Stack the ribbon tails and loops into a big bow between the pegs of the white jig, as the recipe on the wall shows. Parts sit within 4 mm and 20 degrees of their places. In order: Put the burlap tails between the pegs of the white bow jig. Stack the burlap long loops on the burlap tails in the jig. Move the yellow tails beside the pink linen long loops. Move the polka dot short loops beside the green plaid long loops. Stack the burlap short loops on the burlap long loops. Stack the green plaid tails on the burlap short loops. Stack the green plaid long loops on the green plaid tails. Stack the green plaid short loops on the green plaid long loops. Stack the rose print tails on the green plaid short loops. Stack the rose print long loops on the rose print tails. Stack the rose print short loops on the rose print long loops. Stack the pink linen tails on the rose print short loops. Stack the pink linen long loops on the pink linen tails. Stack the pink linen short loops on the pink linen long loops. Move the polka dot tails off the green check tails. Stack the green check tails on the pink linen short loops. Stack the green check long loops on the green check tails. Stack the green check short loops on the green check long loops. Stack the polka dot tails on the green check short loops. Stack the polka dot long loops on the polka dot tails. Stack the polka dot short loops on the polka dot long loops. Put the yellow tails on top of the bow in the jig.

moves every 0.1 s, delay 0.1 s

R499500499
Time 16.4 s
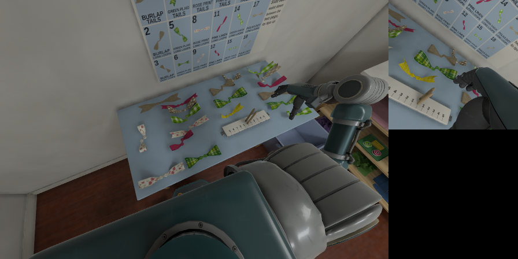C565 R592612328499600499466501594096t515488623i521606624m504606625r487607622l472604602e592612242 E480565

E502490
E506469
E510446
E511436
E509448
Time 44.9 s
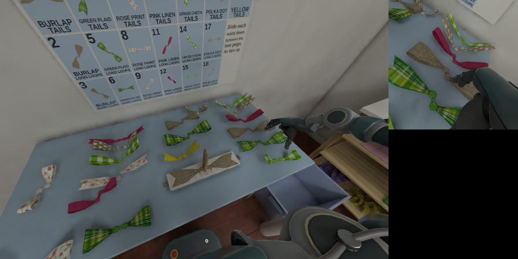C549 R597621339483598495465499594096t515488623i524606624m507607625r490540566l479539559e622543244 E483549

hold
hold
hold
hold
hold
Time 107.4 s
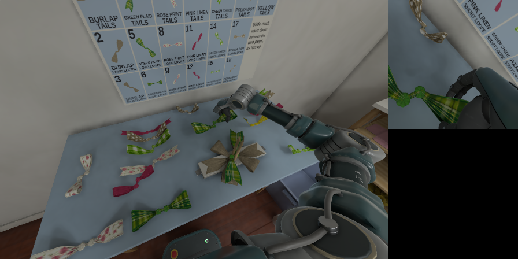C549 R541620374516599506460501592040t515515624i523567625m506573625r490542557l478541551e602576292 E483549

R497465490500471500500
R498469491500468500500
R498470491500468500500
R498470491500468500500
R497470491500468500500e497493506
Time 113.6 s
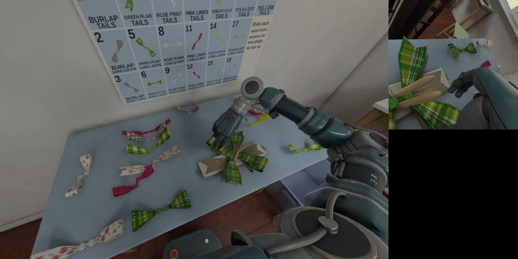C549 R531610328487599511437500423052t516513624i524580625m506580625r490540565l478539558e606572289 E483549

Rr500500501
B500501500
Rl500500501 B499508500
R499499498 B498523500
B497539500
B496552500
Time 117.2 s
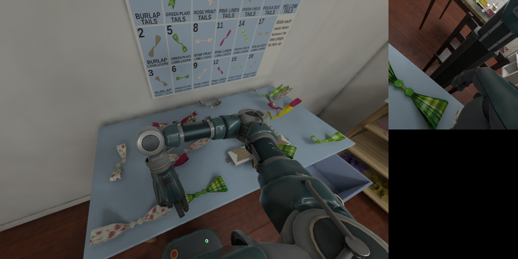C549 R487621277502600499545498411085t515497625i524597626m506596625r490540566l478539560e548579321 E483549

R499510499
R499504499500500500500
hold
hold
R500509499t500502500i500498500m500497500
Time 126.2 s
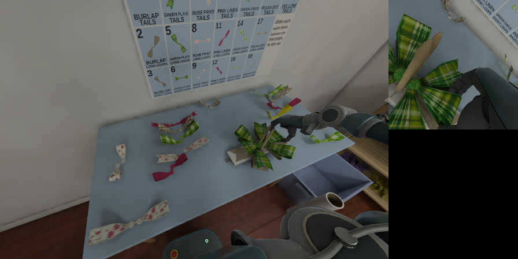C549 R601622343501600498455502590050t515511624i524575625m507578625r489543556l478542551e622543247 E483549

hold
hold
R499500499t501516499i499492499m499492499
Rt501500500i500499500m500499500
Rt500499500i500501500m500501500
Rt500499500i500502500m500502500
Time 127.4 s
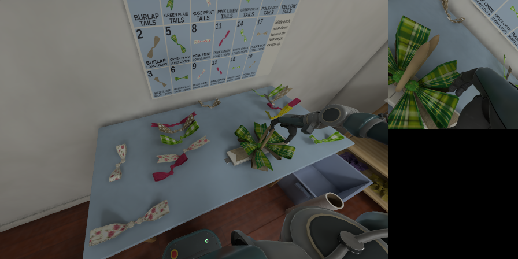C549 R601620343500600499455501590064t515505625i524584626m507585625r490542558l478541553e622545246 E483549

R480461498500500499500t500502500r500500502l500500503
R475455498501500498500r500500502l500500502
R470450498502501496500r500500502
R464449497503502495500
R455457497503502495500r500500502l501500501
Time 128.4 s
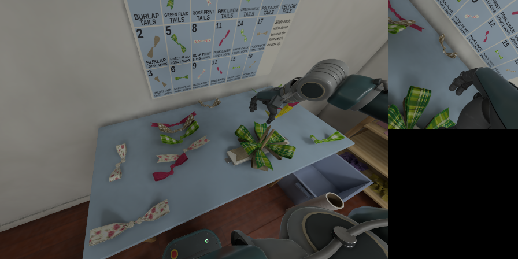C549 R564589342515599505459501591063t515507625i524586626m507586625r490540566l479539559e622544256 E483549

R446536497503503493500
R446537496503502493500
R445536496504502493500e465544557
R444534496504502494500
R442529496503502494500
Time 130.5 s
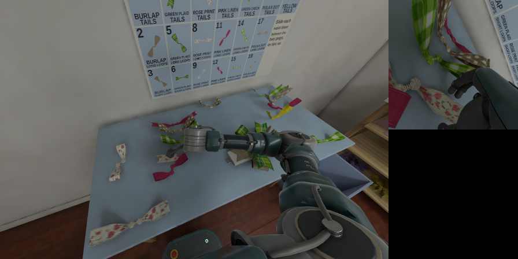C549 R507632339535593513464500593049t515513625i524578626m507578625r490540566l479539559e581589305 E483549

Rt500504500i500494500m500495500
Rt500504500i500494500m500495500
Rt500505500i500494500m500495500
Rt500505500i500494500m500495500
Rt499500500i500499500m500494500
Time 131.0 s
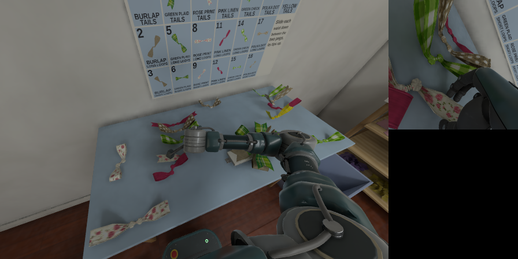C549 R506632339535593513464500593036t515518625i524570626m507570626r490540566l479539559e581589305 E483549

Rt500505499i500497499m500498499
Rt501511498i499495498m499497498r500500498l500500499
Rt501517496i499493498m499495497r500500497l501500497
Rt501517497
Ri499492498m500493498r500500497l501501497
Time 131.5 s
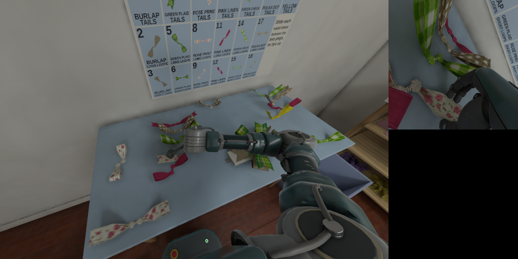C549 R506632339535593513464500593033t515520624i524568625m506568625r490540564l479539558e581589305 E483549

Rr500500497
R499499499t502519496i499490498m500491497l500500498
R499495499t503528492i498486496m499487495r500500497l500500498
R499489500t503529492i498485496l500500498
R501480501t503530491i498484495m499486495r500501497l500501498
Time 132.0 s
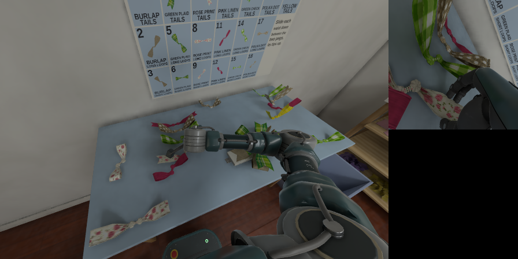C549 R506631339535593513464500593032t515520624i524568625m506568625r490540560l479540554e581589305 E483549

R505473501500498500500m500486495l500501498
R515470501500491500500
R525471500500484500500r500501499l500501499
R528474498500476500500
R525478497500471500500
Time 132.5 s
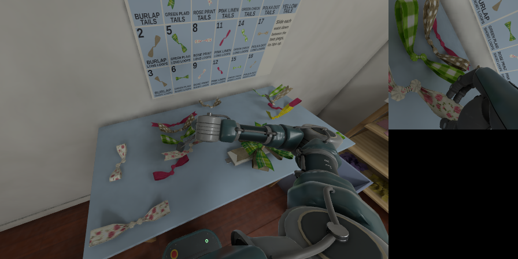C549 R514617340532593518450500587032t515521624i524568625m506568625r490541557l478542552e590580303 E483549

R522481498500469500500r500501499
R522482498500469500500
R522482498500469500500
R522481499500468501500
R522482500499468501500
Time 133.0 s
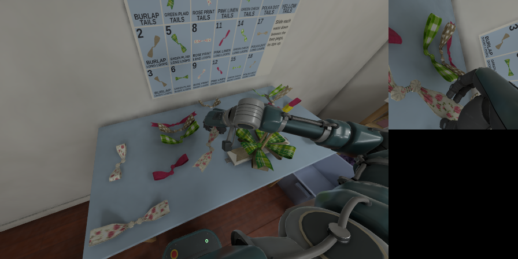C549 R525608340517593532412500547032t515521624i524568625m506568625r490542556l478542551e611563283 E483549

R523482500499469501500
R523482501500469500500
R522482501500469500500
R521482500500468500500
R522482499500468501500
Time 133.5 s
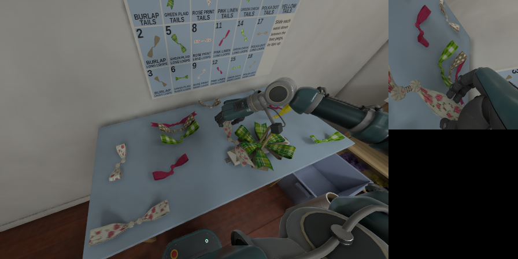C549 R537598341497593536400499493032t515521624i524568625m506568625r490542556l478542551e618553271 E483549

R522482499500468500500
R522482499499468500500
R523482500499468499500
R524483500499469499500
R526484500500474499500
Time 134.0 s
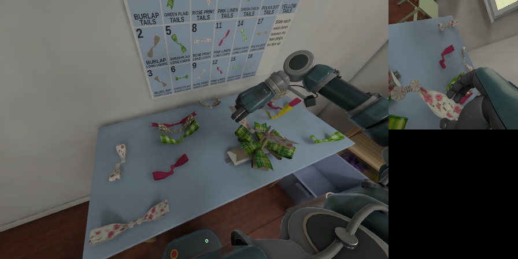C549 R548588341476593528420497440032t515521624i524568625m506568625r490542556l478542551e616555275 E483549

R526487499499481499500
R518497498499489499500
R508508498
R502509498
R500504499500500498500
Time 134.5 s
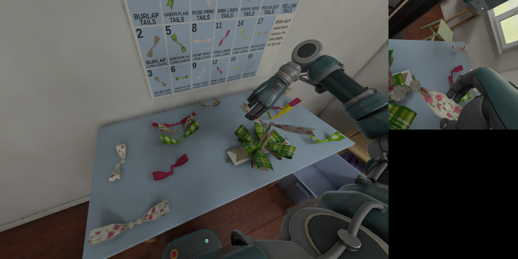C549 R557586341470593521436497423032t515521624i524568625m506568625r490542556l478542551e613557280 E483549

hold
hold
R503500500
R507501502
R511502503499500499500
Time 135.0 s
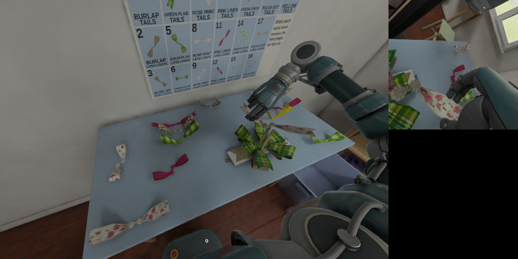C549 R559587342471593521436498423032t515521624i524568625m506568625r490542556l478542551e613558280 E483549

R512502503e500497502
R509503503500500499500
R505505501
R502510499
R500514499
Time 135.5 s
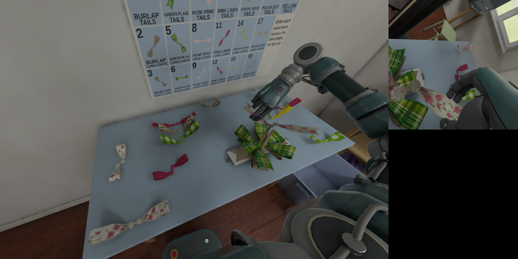C549 R563589343472594520436498423032t515521624i524568625m506568625r490542556l478542551e613557280 E483549

R499519499
R499525498
R500532498
R500536498
R499537499
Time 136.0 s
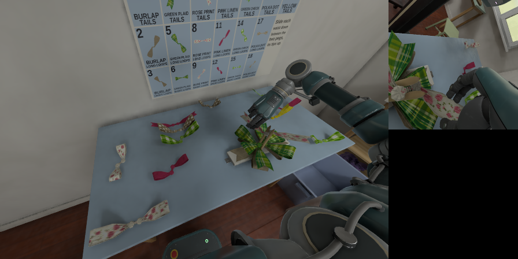C549 R564603343473594520436498423032t515521624i524568625m506568625r490542556l478542551e614558279 E483549

R499533499
R499526499
R499519498
R499512498
R499506499
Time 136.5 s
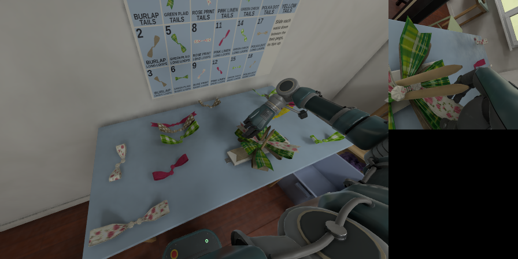C549 R564617343473594520436498423032t515521624i524568625m506568625r490542556l478542551e614561279 E483549

R499502499
hold
hold
hold
hold
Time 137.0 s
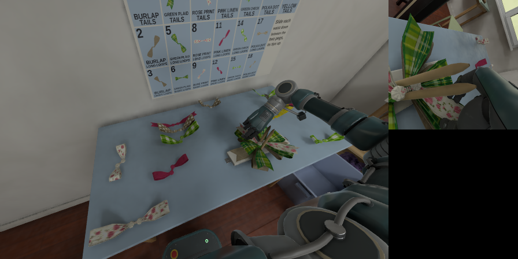C549 R564619343473594520436498423032t515521624i524568625m506568625r490542556l478542551e613561279 E483549

hold
hold
hold
hold
hold
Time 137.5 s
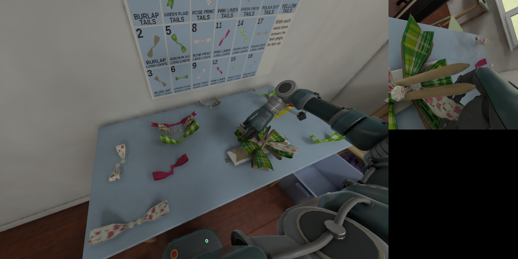C549 R564618343473594520436498423032t515521624i524568625m506568625r490542556l478542551e613561279 E483549

hold
hold
hold
hold
hold
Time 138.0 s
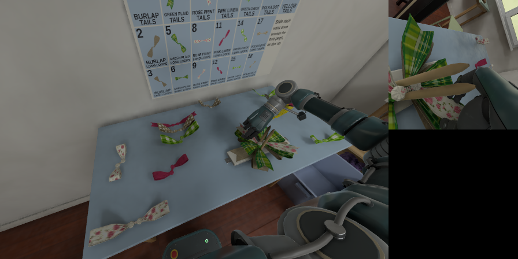C549 R564618343473594520436498423032t515521624i524568625m506568625r490542556l478542551e613561279 E483549

hold
R499500499t504527493i498485496m499488496r500501499
Rt502513498i499493499m500494499
R499501499t499500500i500501500m501500500r500499500
R499500499t499499500m500501500r500499500
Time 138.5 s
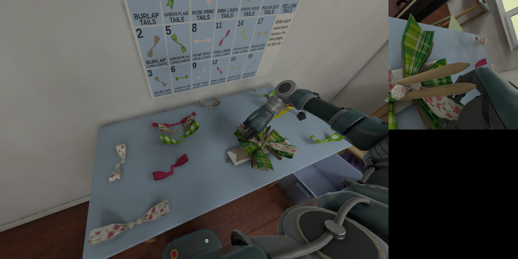C549 R564619343473594520436498423033t516520625i524568626m507568626r490543556l478542551e613561279 E483549

R499498499t499499500i500502500m500502500
R499496498t500499500i500502500m500502500
R499492498t500497500i500504500m500504500
R497488497t500493500i500510500m500510500r500498503l501498502
R487486490t500489500i500514500m500514500r500499506l500499503
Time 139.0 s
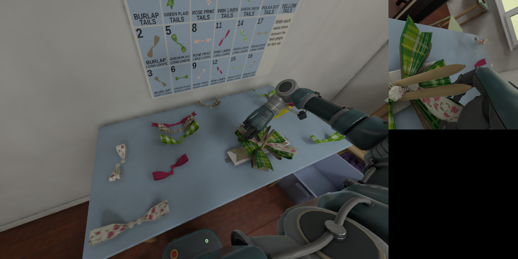C549 R563617343473594520436498423041t515516625i524572626m507572626r490542556l478542551e613561279 E483549

R476487482500499500500t500492500r500499505l500498506
R464489474500498500500
R456492469499496499500t500499500r500500502l500500503
R449495465499493499500m499501500r500500502l501500502
R445497463499489499500
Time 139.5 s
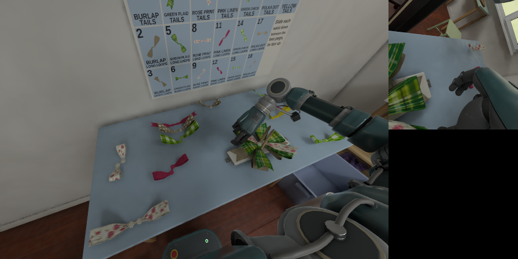C549 R549612334473594519438498421063t515507625i524585626m507585626r490540562l478539557e615559277 E483549

R444499461499486498500t500501500r500500502e487511521
R444501461499484498500r500500502l500500501e481514528
R444503461499483498500e475517533
R444505462498483498500r500500502
R444505462499484497500
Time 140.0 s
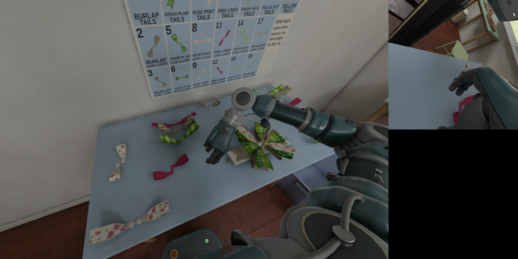C549 R520612314473596510460498408063t515508625i524585626m506585626r490540565l479539559e607566290 E483549

R444506461499484497500
R444507461500483497500
R444507461500483498500e438518536
R444507461500484498500
R444506461500484497500
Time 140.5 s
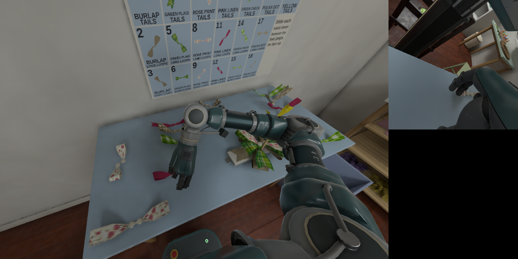C549 R489616292477597500492498400062t515508625i524585626m506585626r490540566l479539559e580578310 E483549

R444506461500483497500
R444506461500483498500
R444505461500484498500e420505505
R444504460501485498500e419500498
R444503460501487498500
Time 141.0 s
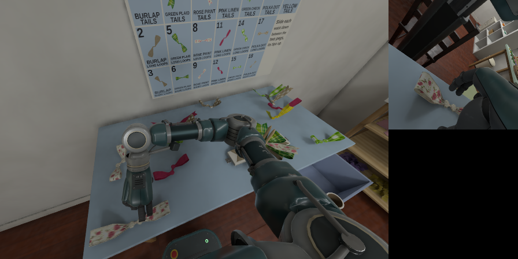C549 R460619272483598494522498402062t515508625i524585626m506585626r490540566l479539559e539584320 E483549

R446502461501490499500
R453502466500494500500e444488486
R463503473e459484489
R476505483500499501500
R487506490
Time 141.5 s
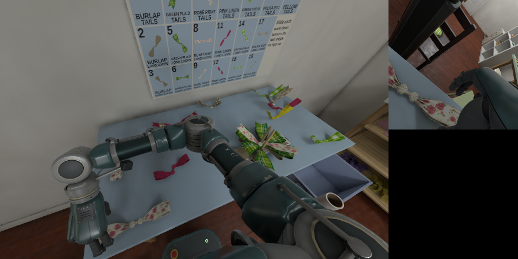C549 R436621256486599494534499406062t515508625i524585626m506585626r490540566l479539559e505580314 E483549

R494504495
hold
hold
hold
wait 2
R502500500
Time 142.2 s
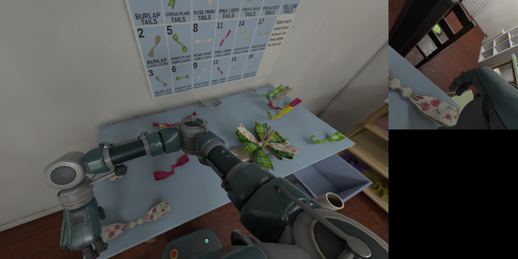C549 R434623255485599493535499406062t515508625i524585626m506585626r490540566l479539559e501581311 E483549

hold
R501500499
hold
hold
R500510499t500501500i500498500m500497500
R500519499t500504500i500496500m500495500
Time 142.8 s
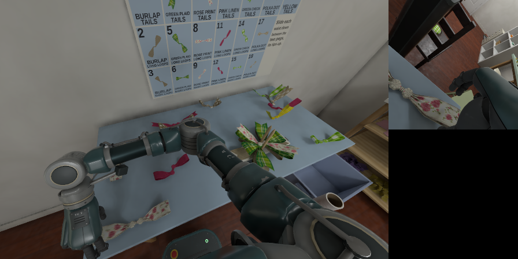C549 R434623255485599493535499406062t515508625i524585626m506585626r490540566l479539559e502581312 E483549

R501521499i500496500m500495500
R500517500t500504500i500495500m500495500
R500512500t500503500i500495500m500494500
R500506499t500504500i500495500m500494500
R500502499t500504500i500494500m500494500
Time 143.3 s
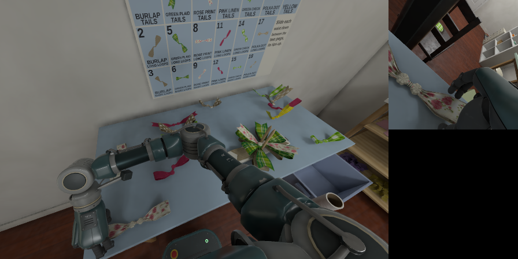C549 R434632255485599493535499406049t515513625i524578626m506577626r490540566l479539559e503585310 E483549

Rt500504500i500494500m500494500
Rt500504500i500494500m500494500
Rt500505500i500494500m500494500
Rt500505500i500494500m500494500
Rt500501500i500493500m500499500
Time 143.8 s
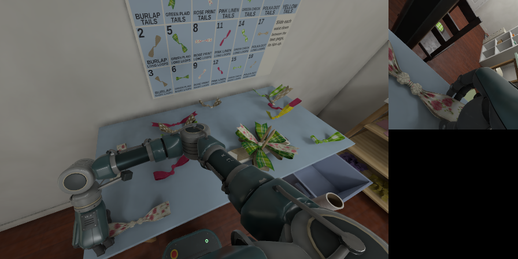C549 R434632255485599493535499406036t515518625i524569626m506568626r490540566l479539559e503586310 E483549

Rt500511498i499495499m500495498r500500499l500500499
Rt501523495i498491497m500490496r500500497l500500497
Rt503532491i498487495m500486494l501500497
Rt503530491r500500497
Rt503531491i498484496m499484494r500500497l501501498
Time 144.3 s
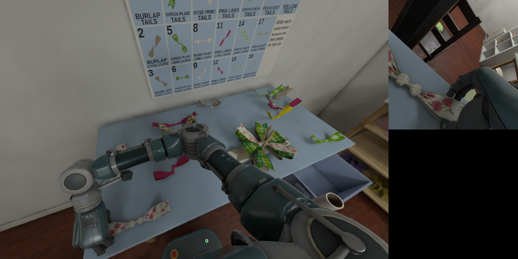C549 R434632255485599493535499406032t515520624i524567625m506567626r491540564l479539557e503586310 E483549

Rl500500498
R501499499i498484495r499500497l500500498
R501495499r499500497l500500498
R503490501
R510486505m500485494r500501497l500501498
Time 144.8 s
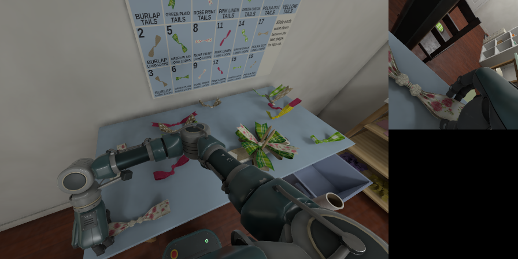C549 R434631255485599493535499406032t515520625i524567626m506566626r490540559l479540554e503585310 E483549

R519484510e518490513
R530483516500502500500
R540483521500505500500t504531491r500501499l500501499
R548484526500511499500
R552484528500517499500e570492517
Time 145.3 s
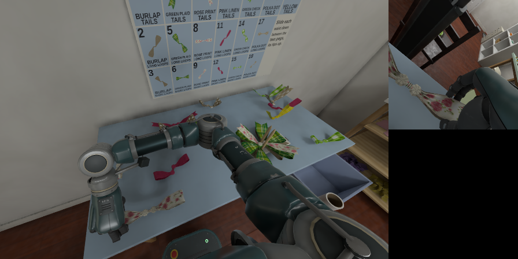C549 R449622263485599494530499405032t515520625i524567626m506566626r490541557l478541551e516581317 E483549

R551484530500523499500r500501499e578488512
R549483531500528500500
R545484532500531500500
R542485532500531499500
R538485532500532499500
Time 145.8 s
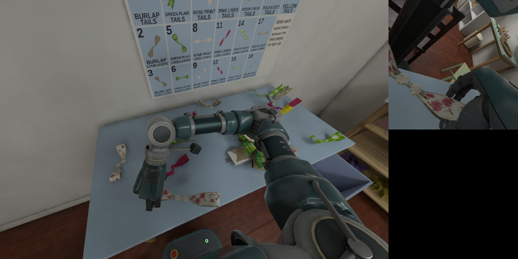C549 R474613279484599501483499402032t515520625i524567626m506566626r490542556l478542551e556576320 E483549

R536484534500532499500
R535483535500532499500e564480471
R535483536500532500500e557478467
R535483536500532500500e551480464
R536483534500532500500e546482461
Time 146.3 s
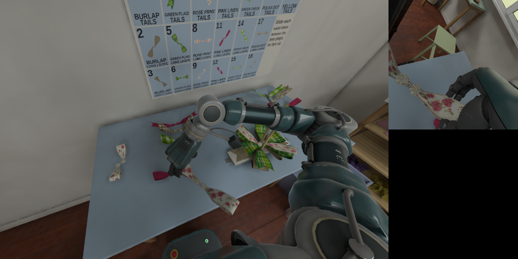C549 R493605298488599510431499428032t515520625i524567626m506566626r490542556l478542551e590567307 E483549

R538482531500532499500e544479458
R540481528500532499500
R542481524501532500500
R544481521501532500500
R546481517500532499500
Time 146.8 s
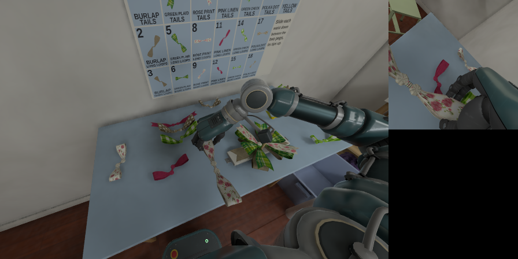C549 R515595314496599515402499478032t515520625i524567626m506566626r490542556l478542551e611557285 E483549

R547481513500532499500
R548482510500532500500
R550483509500532500500
R550485510500532499500
R550488512500532499500
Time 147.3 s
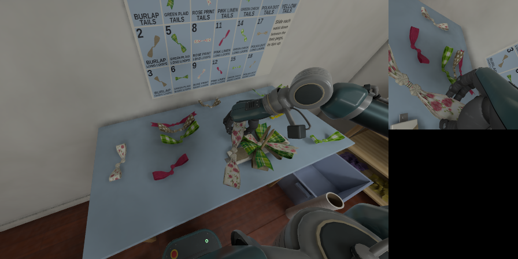C549 R541586321505599514407499536032t515520625i524567626m506566626r490542556l478542551e622549257 E483549

R550492516500532499500e503494466
R550495518500532500500e501496473
R551499522501531500500
R553502526500529499500
R554505529500524499500
